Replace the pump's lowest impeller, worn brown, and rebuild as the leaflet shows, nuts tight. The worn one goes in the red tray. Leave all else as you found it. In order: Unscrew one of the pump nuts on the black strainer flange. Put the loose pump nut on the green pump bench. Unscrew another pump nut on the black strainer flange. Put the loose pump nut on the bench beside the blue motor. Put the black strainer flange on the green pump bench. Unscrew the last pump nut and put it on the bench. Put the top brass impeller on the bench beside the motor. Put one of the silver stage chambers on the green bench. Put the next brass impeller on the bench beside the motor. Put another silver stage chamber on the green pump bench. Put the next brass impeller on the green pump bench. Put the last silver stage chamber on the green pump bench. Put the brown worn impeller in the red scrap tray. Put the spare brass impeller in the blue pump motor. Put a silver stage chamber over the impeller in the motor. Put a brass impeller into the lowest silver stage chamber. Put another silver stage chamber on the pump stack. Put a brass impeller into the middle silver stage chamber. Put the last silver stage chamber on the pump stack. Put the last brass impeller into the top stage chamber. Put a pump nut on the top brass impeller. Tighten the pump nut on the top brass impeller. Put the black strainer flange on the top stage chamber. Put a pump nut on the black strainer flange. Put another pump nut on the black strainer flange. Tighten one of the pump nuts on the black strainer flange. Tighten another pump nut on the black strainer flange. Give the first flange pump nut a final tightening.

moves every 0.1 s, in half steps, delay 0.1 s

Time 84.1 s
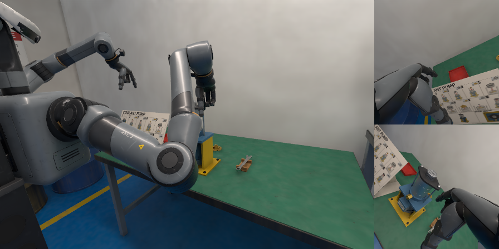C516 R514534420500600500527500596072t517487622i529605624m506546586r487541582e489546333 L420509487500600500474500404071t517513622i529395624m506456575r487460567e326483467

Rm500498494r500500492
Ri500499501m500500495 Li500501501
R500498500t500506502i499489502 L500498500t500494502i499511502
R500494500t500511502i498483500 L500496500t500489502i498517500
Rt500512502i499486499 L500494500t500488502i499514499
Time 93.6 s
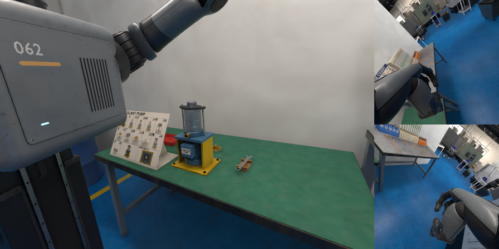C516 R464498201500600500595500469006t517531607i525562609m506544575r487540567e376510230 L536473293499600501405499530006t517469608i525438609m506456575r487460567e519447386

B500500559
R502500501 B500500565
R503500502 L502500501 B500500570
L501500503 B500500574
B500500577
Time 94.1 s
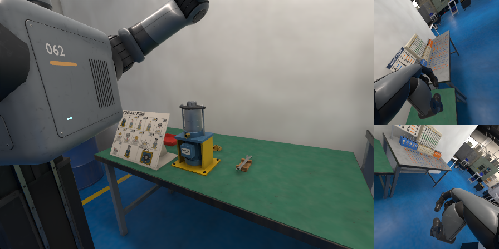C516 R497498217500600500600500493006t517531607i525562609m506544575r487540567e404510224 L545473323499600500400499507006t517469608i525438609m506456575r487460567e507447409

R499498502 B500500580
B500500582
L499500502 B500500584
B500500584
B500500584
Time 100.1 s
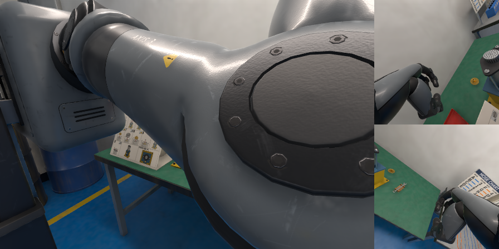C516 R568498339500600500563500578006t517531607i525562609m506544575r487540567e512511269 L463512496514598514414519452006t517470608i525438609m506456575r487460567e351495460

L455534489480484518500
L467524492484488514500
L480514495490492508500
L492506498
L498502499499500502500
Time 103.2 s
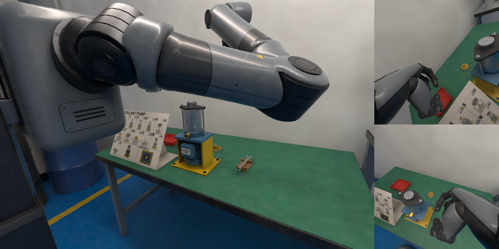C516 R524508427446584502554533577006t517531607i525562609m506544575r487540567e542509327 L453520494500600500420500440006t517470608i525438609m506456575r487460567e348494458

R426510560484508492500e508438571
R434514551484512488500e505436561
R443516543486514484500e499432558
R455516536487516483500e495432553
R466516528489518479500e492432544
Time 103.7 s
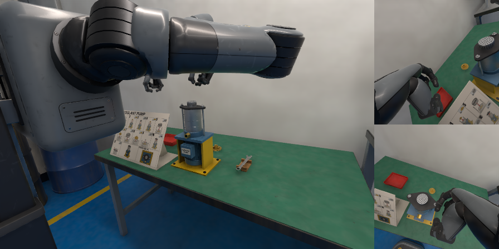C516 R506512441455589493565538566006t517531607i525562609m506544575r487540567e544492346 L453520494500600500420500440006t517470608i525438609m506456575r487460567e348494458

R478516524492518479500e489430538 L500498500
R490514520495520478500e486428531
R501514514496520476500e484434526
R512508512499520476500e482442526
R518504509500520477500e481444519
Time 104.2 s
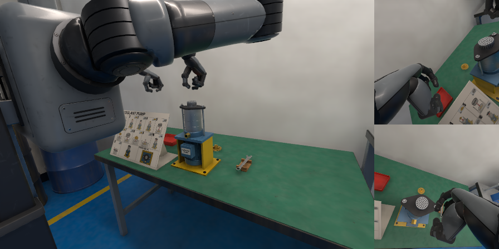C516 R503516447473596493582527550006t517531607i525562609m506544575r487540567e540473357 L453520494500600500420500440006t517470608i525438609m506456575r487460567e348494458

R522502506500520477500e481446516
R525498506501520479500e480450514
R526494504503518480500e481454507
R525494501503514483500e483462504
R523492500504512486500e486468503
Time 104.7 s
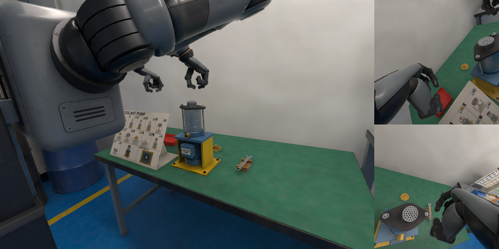C516 R510516449491600497594509534006t517531607i525562609m506544575r487540567e535459361 L453520494500600500420500440006t517470608i525438609m506456575r487460567e348494458

R521492501503510488500e489474503
R516494500504508490500e491484504
R512496500501506494500e493488500
Re496492500
hold
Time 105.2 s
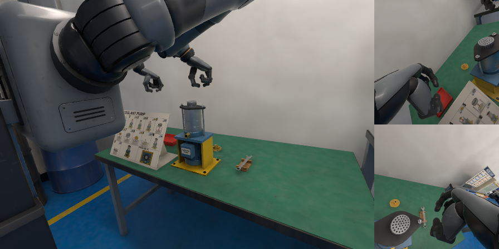C516 R515515449500600500596500527006t517531607i525562609m506544575r487540567e532453361 L453520494500600500420500440006t517470608i525438609m506456575r487460567e348494458

hold
R500518500t500499500i500501500
R500538500t500498500
R500554500i500501500
R500558500
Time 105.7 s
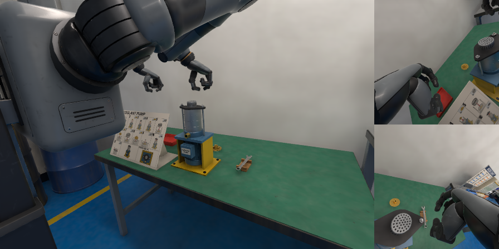C516 R515520449500600500596500527007t517530607i525563609m506544575r487540567e532455362 L453520493500600500420500440006t517470608i525438609m506456575r487460567e348494458

R500548500
R500532500
R500516500
hold
hold
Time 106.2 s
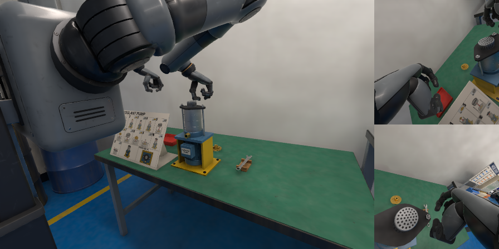C516 R515530449500600499596500527008t517529607i525563609m506544575r487540567e533460364 L453520494500600500420500440006t517470608i525438609m506456575r487460567e348494458

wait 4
R500502500
R501506503
R501510506
R501510506
R500508504e496498507
R500508504
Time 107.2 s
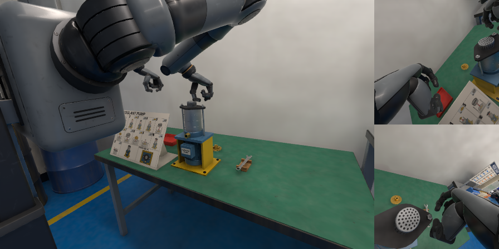C516 R515532450500600499596500527008t517529607i525563609m506544575r487540567e533461365 L453520494500600500420500440006t517470608i525438609m506456575r487460567e348494458

R499508506
R500512504
R501512503501500498500
R502510501
R501510498
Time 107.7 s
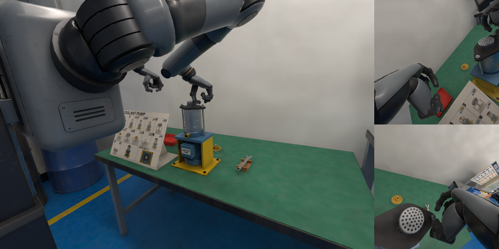C516 R515535451500600500596500527008t517529607i525563609m506544575r487540567e532461367 L453520494500600500420500440006t517470608i525438609m506456575r487460567e348494458

R501510498
R500510500
R500510500
R500508500
R500506500
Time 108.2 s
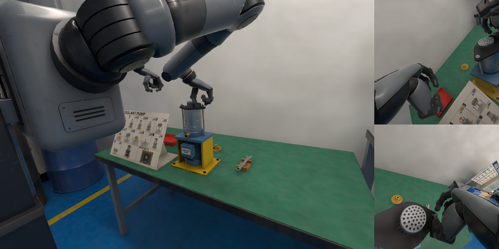C516 R515537451500600500596500527008t517529607i525563609m506544575r487540567e533463367 L453520494500600500420500440006t517470608i525438609m506456575r487460567e348494458

R500506500
R500506500
R500508500
R500500500t500500501
hold
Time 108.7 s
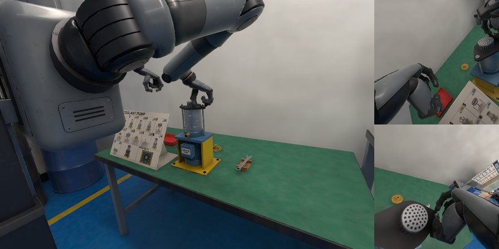C516 R515538451500600500596500527008t517529606i525564609m506544575r487540567e533464367 L453519493500600500420500440006t517470608i525438609m506456575r487460567e348494458

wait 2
Rt500499501
hold
R500500500
R500498500t500502499i500497499m500500499r500500499
R500496500t501505498i500495498m500500497r500500497
R500496500500498500500t501507497i500493497
Rt501506498i500494498m500500497r500500497
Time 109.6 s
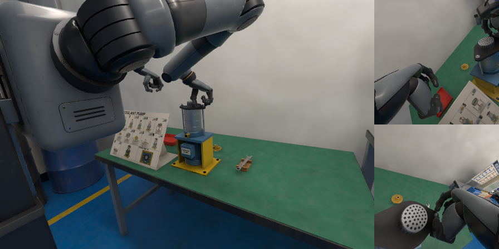C516 R515538451500600500596500527005t517531607i525561608m506544574r487540566e533463367 L453520494500600500420500440006t517470608i525438609m506456575r487460567e348494458

R500498500500498500500t499496502i500500502m500500503r500500502
R500500500500496500500t499498501i500501501m500500503
R500500500t500501500i500499500m500500501r500500501
R500500500500496500500t501507498i500494498m500500497r500500497
R500500500t500501501i500501501m500500499r500500499
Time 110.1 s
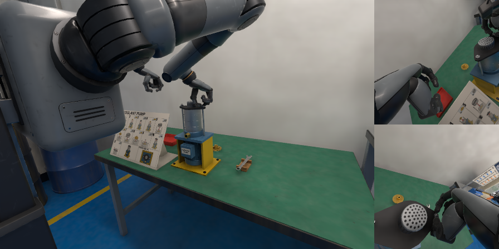C516 R515538451500600500596500529003t517532607i525558608m506544574r487540566e533463367 L453520494500600500420500440006t517470608i525438609m506456575r487460567e348494458

R500500500500484500500t500500501i500501501m500500502r500500502
R502502501499444502500t500503499i500498499m500500502r500500502
R503502502499410502500m500500499r500500499e533496427
R504502500499396502500t501504499i500497499m500500497r500500497
R504502500499392502500t501505498i500496498m500500497e526498422
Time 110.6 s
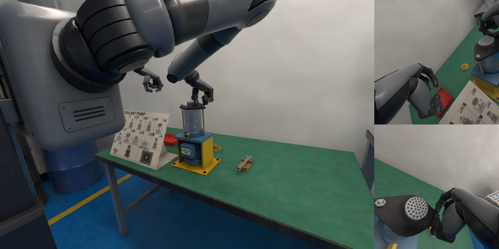C516 R515538452500600499577500563001t517533607i525558608m506544574r487540565e537463358 L453520494500600500420500440006t517470608i525438609m506456575r487460567e347494458

R503502502501394503500t501506498m500500497r500500497
R503502502501400503500t500506498i499495498m500500497r500500497e503480464
R503502502502414501500t501507498m500500497
R503502502502430501500t501507497i500494497m500500497r500501497
R502502504499438502500
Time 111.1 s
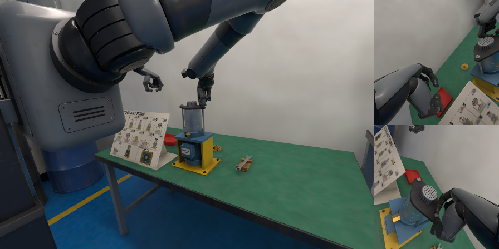C516 R515537452500600500495500600001t517533607i525558609m506544569r487540561e540460346 L453519493500600500420500440006t517470608i525438609m506456575r487460567e348494458

R502502504499454502500t501508497i499493496m500500497r500501498
R501502503500478500500
R497504501500492500500m500501498r500501498
hold
hold
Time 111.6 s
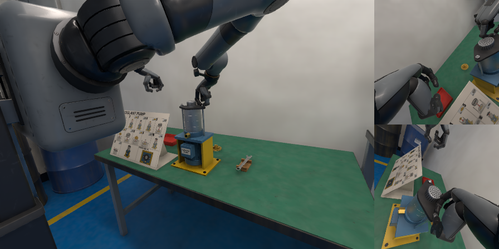C516 R516537453500600501463499593000t518534607i525557609m506544565r487542558e540461347 L453520493500600500420500440006t517470608i525438609m506456575r487460567e348494458

hold
R500500500500500500500
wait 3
Rt500506497i499495497m500500499
R497502501t500502499i500498499
R497504501498498499500t500499500i500501500m500500501
Rt500498500i500502500m500500501
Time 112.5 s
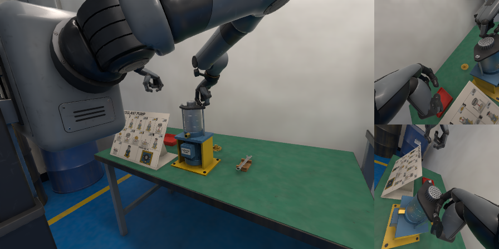C516 R516537453500600501463499593001t517534607i525557609m506545564r487542557e540461347 L453520493500600500420500440006t517470608i525438609m506456575r487460567e348494458

Rt500497500i500503500
R496504500
Rt500499500
Ri500503501
R496502500498504499500
R497504501498526499500i500503501
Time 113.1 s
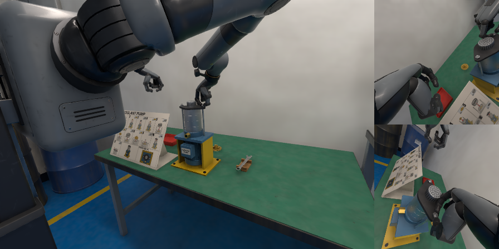C516 R516537453500600501463499593004t517531607i525559608m506545565r487542557e540461347 L453520493500600500420500440006t517470608i525438609m506456575r487460567e348494458

R498504499499550497500i500503501e497488493
R498498499501562498500i500501500m500500502r500499502e508518486
R499500497501572498500e518552490
R503500495500592500500i500499500e513554510
R502500497503608499500r500500501 L503500499
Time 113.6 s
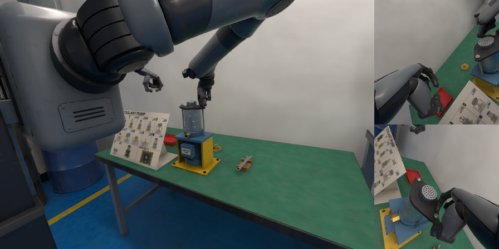C516 R515538452500600499507501600006t517531608i525562609m506545566r487541558e542465345 L453519493500600500420500440006t517470608i525438609m506456575r487460567e347494458

R499498497501614498500m500499502r500500502
R497498498501616498500m500499505r500499505e472504584
R495498497499616497500m500500505r500499505e459492594
R495500497499616497500t500504500i500495500m500500506r500499506e449494598 L500500500
R497500498498616499500t500505500
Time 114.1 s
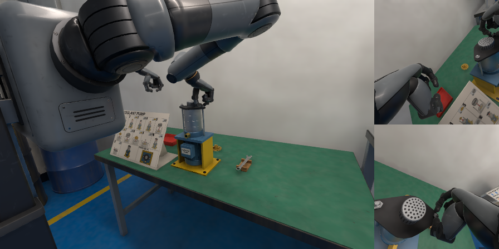C516 R515538451499600501590501543005t517531607i525561609m506544571r487540563e537469362 L453520493500600500420500440006t517470608i525438609m506456575r487460567e348494458

R495498497498596499500t500499500i500495500e448496574
R498502496497552498500t500498500
Rt501501499i500497498e484484514
R499500497497498501500t501504498i500496497m500500498r500501498
R497500498t501506498i500496497m500500497r500500497 L498498499
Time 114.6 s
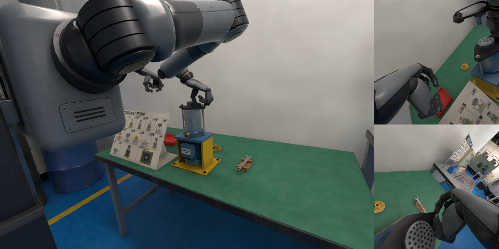C516 R515538451500600500598500478002t517532608i525556609m506544575r487540567e527467376 L453520494500600500420500440006t517470608i525438609m506456575r487460567e348494458

R496500500500498500500i499495497
Rm500500497r500500497
Rt500505498i499493496m500500497r500500497
Rt500506498i499492496m500500497r500500497
R500502500500482500500
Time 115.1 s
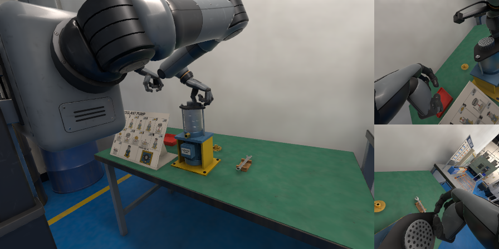C516 R515537451500600500598500479000t518534607i525557609m506544570r487540562e527467376 L453520494500600500420500440006t517470608i525438609m506456575r487460567e348494458

R502502501499440502500t501507497m500500497r500500497
R504504500499406502500e541482433
R504504500500390500500 L501500498
R503504502500386500500m500500497r500501498
R503506502497384501500e539500409
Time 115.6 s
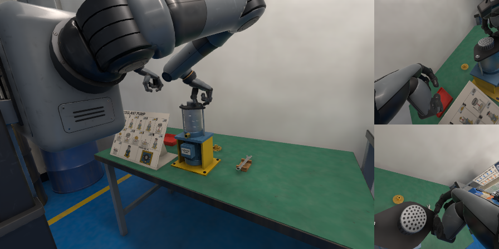C516 R515537452500600500592500539000t517534607i525557609m506544566r487540558e535464364 L453519493500600500420500440006t517470608i525438609m506456575r487460567e347494458

R503506502497386501500
R501506503499394502500i499492496m500501499r500502499e519496434
R501506503499402502500e505482461
R502506501500414500500 L502502501
R502506501500426500500
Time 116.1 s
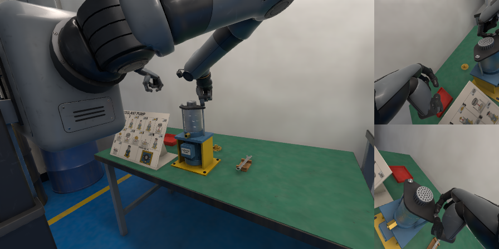C516 R515537452500600499515501599001t516533607i525556609m506545564r486543556e541462346 L453519493500600500420500440006t517470608i525438609m506456575r487460567e347494458

R502506501499432502500
R502504501499446502500t501504499i500496498
R503504499502470501500t500501500i500499500
R503506499500502500500t499499500i500501500
R501506498498536499500t499498500i500502500
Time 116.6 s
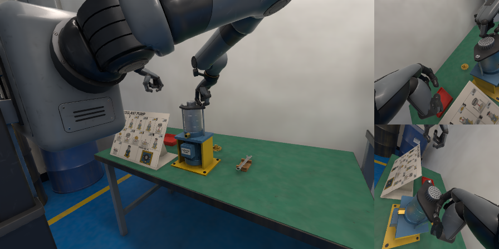C516 R516537453500600500464499593001t517533607i525556609m506545563r486543556e541462347 L453520494500600500420500440006t517470608i525438609m506456575r487460567e348494458

R499506497498558499500t500497500i500503500e505506489
R499502497501568498500e516542486
R504500498501584498500e517560496
R504500498503600499500i500501500m500500501
R499500497503610499500t500501500i500502500m500499503r500499503
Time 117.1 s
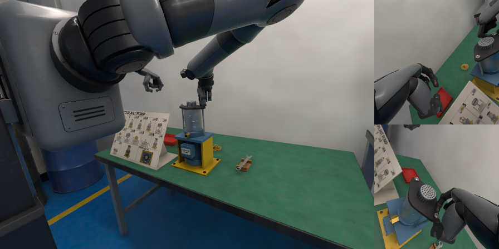C516 R516538452500600499517501599005t517530607i525559609m506545563r486543556e543468345 L453520493500600500420500440006t517470608i525438609m506456575r487460567e348494458

R497498498501614498500
R497498498499616497500m500499505r500499505e468504591
R497498498499616497500t501502501i500498500m500500509r500498508e454490598
R497498498499616497500t501505501i500495500 L500500500
R495498497498614499500t501500500e441492588
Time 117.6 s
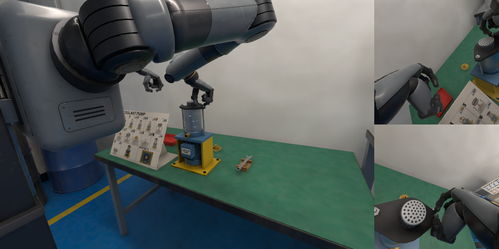C516 R515538452499600501594501534005t517531607i525561609m506543570r487541562e536471364 L453520494500600500420500440006t517470608i525438609m506456575r487460567e348494458

R495500497497576498500i499495500e455484559
R498500499497528498500t500501499i500499499
Rt500504499i500497498m500500498r500500499
R498500496499494502500t500505498i500497497m500500497r500500497
R501500498500458500500i500496498
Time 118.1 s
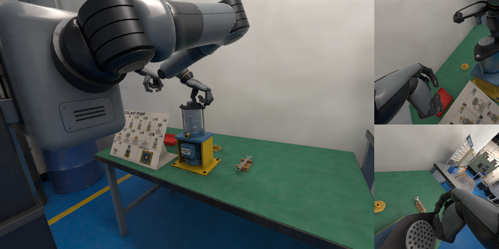C516 R515538451500600500598500479001t517533607i525557609m506544574r487540566e528470376 L453520494500600500420500440006t517470608i525438609m506456575r487460567e348494458

R502502501498416499500m500500497r500500497
R503502502499392502500t501504499i500495498m500500497r500500497
R504502500499386502500m500500497
R503504502499386502500t502506498i500494497m500500497r500501497e540496407
R503504502499386502500
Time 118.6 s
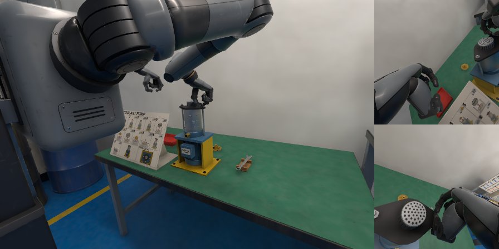C516 R515537452500600500586500550001t517533607i525557609m506544569r487540561e537468361 L453520493500600500420500440006t517470608i525438609m506456575r487460567e347494458

R502504504499390502500t502507498i500493497m500500497r500501498
R502504504500396500500e511494451
R501504503500406500500t502508497m500500497r500501498
R501506503499418502500
R502506501499426502500
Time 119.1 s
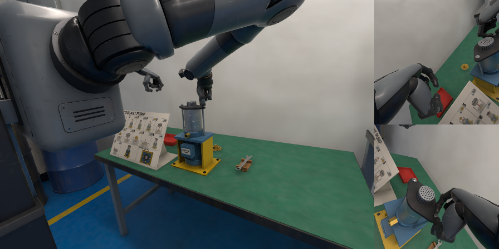C516 R515537452501600500505500600001t517533607i525557609m506544565r487542559e542466345 L453519493500600500420500440006t517470608i525438609m506456575r487460567e348494458

R501506503501440503500t501505498i500496498
R501504503501466503500t500501500i500499500m500500501r500500501e498502511
R502506501499498502500t500499500i500501500
R501506498498536499500t499498500i500502500
R501506498498562499500t499497500i500503500e502498489
